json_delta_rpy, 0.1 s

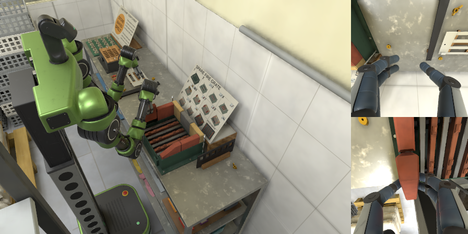R 417 161 164, -1 -6 -100, 1 -100 6, 24, tips 0 -21 145, 12 21 146, -12 21 146. L 484 431 246, 29 -3 -96, 10 99 0, 43, tips 0 30 145, 12 -29 146, -12 -29 146. Base. Camera 24 -911 1247, 34 62 -71, 88 -48 1

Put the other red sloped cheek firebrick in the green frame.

{"right": {"position": {"x": -0.3, "y": -0.3, "z": -7.9}, "grip": 0.08}}
